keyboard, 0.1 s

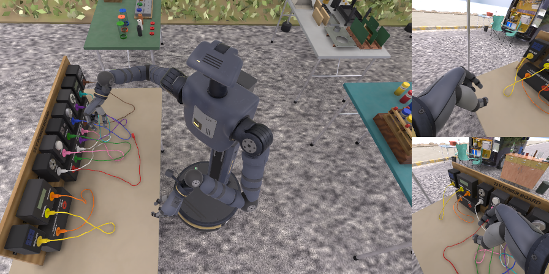R -441 943 685, 25 85 -47, -88 0 -48, 14, tips 15 26 124, 15 67 125, 7 44 75, -9 40 66, -21 39 60. L -152 1026 331, -67 74 10, 16 0 99, 14, tips 15 -26 125, 15 -67 125, 7 -43 74, -10 -40 66, -21 -39 60. Base. Camera 2057, 5 82 56, 100 -6 0

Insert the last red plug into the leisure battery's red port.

L> x1 B 0 0 -0.9
